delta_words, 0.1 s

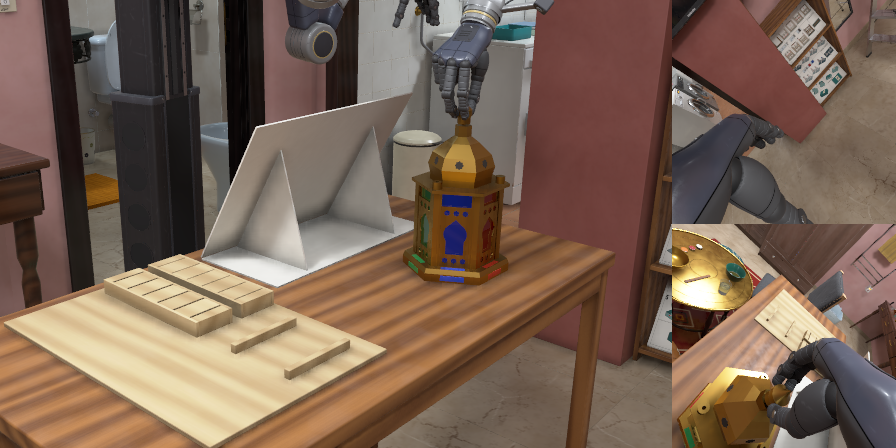R 216 271 1366, 0 100 0, -59 0 -80, 20, tips 16 29 125, 24 64 126, 6 64 125, -10 43 56, -22 42 51. L 197 199 2074, 0 100 0, -85 0 -53, 96, tips 15 12 123, 21 -106 124, 4 -106 125, -13 -107 122, -28 -104 102. Base. Camera 553, 0 33 94, 100 -1 0

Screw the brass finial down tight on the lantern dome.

R left 1 near 1 ccw 12 open 4t500497500i500503500m500503500r500500500l500500500 L right 0 B500500500
